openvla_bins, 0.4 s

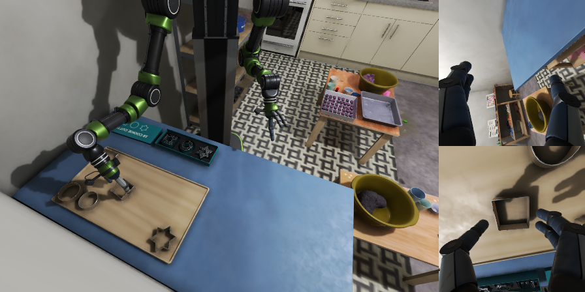R -412 158 837, -1 64 77, -82 -44 35, 80, tips 0 -49 146, 12 48 147, -12 48 146. L 266 -66 931, 16 92 -35, -7 36 93, 126, tips 0 75 145, 12 -74 147, -12 -74 147. Base. Camera 1612, 1 -64 -77

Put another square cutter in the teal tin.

128 137 138 128 126 125 163 128 128 128 128 128 128 128 128 128 128 128 128 128 128 128 255 128 128 128 128 128 128 128 128 128 128 128 128
